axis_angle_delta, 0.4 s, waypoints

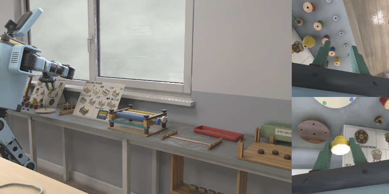R 468 100 943, 35 15 -93, -41 91 0, 38. L 334 361 978, 1 1 -100, -83 56 0, 42. Base. Camera -1064 -1965 1274, 80 57 -16, 58 -81 1

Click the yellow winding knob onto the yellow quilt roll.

right position: 0.0 0.0 0.0; rotation: 0.02 0.95 0.31 0.7; gripper: 0.0
left position: 0.0 -0.1 0.0
base: 0.0 -5.9 -0.2
